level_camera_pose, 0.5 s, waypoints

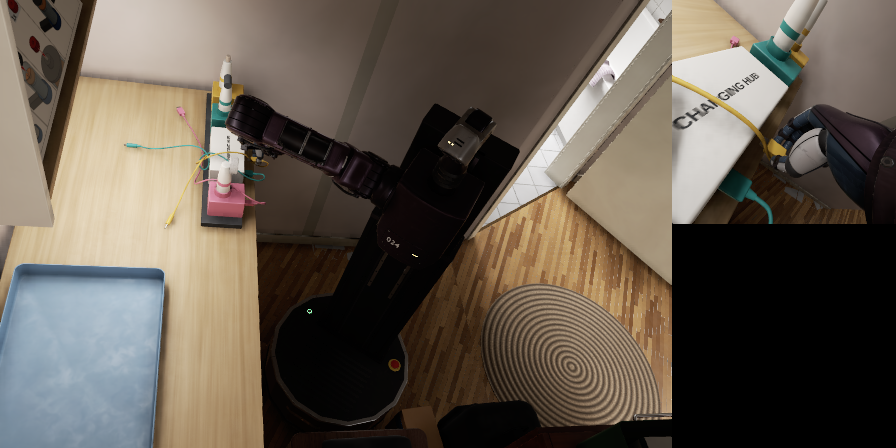R 72 1237 1178, -7 100 -1, -11 1 99, 12, tips 11 26 104, 20 51 105, 4 51 106, -8 36 47, -18 36 43. Base. Camera 1290, 19 77 61, 97 -24 0
R518809545493600499489501599012t500500500i500500500m500500500r500500500l500500500 B500500500

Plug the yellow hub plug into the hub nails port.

R515809544492600498488501599001t503522492i498489496m500489495r500499500
